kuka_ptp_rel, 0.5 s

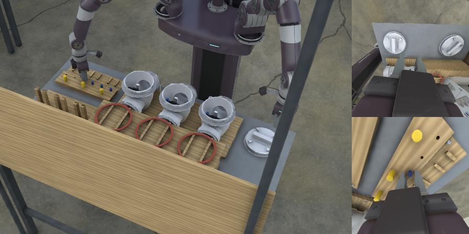R joints 51 53 47 58 0 23 -7, 318 -508 42, -1 1 -100, -70 -71 0, 24. L joints 35 40 -2 103 0 38 45, 408 432 283, 0 0 -100, 99 -17 0, 30. Torso joints 829. Base. Camera 1574 491 1559, -61 -25 -76, -41 91 3

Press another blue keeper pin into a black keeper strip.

R: PTP_REL {A1 -0.01, A2 0.08, A3 -0.09, A4 -0.06, A5 -0.09, A6 0.19, A7 0.10}
R: GRIP(0.0)
